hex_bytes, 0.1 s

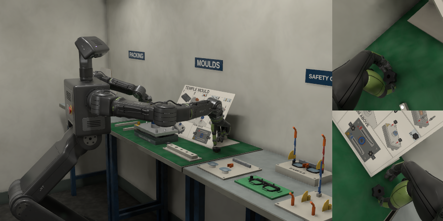R 247 545 1880, -1 100 0, 49 0 87, 50, tips 15 15 124, 24 79 126, 6 79 126, -10 41 65, -21 39 59. L -65 577 2416, 0 100 -1, -87 0 -50, 32, tips 15 -23 124, 24 -70 125, 7 -70 125, -10 -40 61, -21 -40 55. Base. Camera 600, 0 20 98, 100 1 0

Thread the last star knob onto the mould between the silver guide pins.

8008008008008008007AF8008008008008008008008008008008008008008008008148157BC8057F47E4D1B8008008008008008008008008008017FA7EF800800800800800800
